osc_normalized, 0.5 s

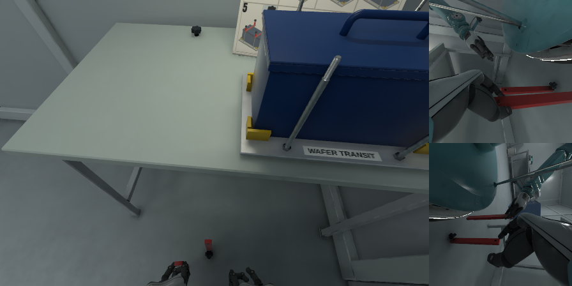R 291 -87 300, 60 18 -78, -11 98 14, 26, tips 15 19 124, 15 75 125, 6 43 74. L 311 121 290, 66 -4 -75, -8 99 -13, 13, tips 16 -27 125, 16 -64 125, 6 -45 62. Base. Head 0 55. Camera 289 0 1054, 57 0 -82, 0 -100 0

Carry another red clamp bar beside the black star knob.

[0.000, 0.000, 0.000, 0.000, 0.000, 0.000, 0.46, 0.000, 0.000, 0.000, 0.000, 0.000, 0.000, 0.000, 0.000, 0.000, 0.000, 0.000, 0.000, 0.000, 0.000, 0.000, 1.00, 0.000, 0.000, 0.000, 0.000, 0.000, 0.000, 0.000, 0.000, 0.000, -0.004, -0.609, 0.189, 0.000, 0.000]
